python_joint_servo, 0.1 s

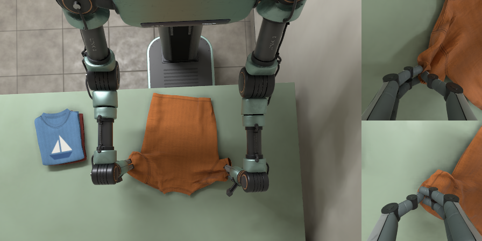R joints 20 5 73 8 -93 -109, 529 -258 58, 0 6 -100, -31 95 6, 0, tips 0 -4 142, 12 3 144, -12 7 145. L joints 31 -3 56 6 -87 46, 578 171 57, 1 -15 -99, -72 -69 10, 0, tips 0 7 144, 12 -6 145, -12 -8 146. Torso joints 845. Base. Camera 427 -31 1215, -6 1 -100, 5 100 1
right.servo_j([0.355, 0.079, 1.272, 0.137, -1.627, -1.904])
right.gripper.move(0.000)
right.move_thumb(0.000, -0.004, 0.142)
right.move_index(0.012, 0.003, 0.144)
right.move_middle(-0.012, 0.007, 0.145)
left.servo_j([0.540, -0.061, 0.984, 0.098, -1.512, 0.797])
left.gripper.move(0.000)
left.move_thumb(0.000, 0.007, 0.144)
left.move_index(0.012, -0.006, 0.145)
left.move_middle(-0.012, -0.008, 0.146)
torso.move(0.845)
base.move(0.000, 0.000, 0.000)

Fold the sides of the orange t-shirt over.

right.servo_j([0.362, 0.081, 1.246, 0.121, -1.612, -1.943])
right.move_thumb(0.000, 0.013, 0.132)
right.move_index(0.012, -0.009, 0.137)
right.move_middle(-0.012, -0.010, 0.137)
left.servo_j([0.553, -0.061, 0.947, 0.089, -1.493, 0.894])
left.move_thumb(0.000, -0.001, 0.140)
left.move_index(0.012, -0.001, 0.143)
left.move_middle(-0.012, -0.001, 0.143)
